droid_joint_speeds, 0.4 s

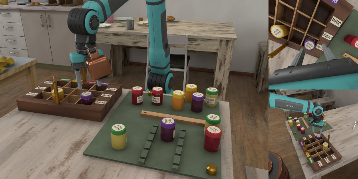R joints 3 7 101 0 72 -53, 717 -40 110, 0 0 -100, -76 65 0, 60. Camera 1388 471 467, -82 -40 -42, -44 90 -1

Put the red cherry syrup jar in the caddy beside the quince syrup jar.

[-0.29, -0.23, 0.24, -0.01, -0.02, -0.30, 0.45]
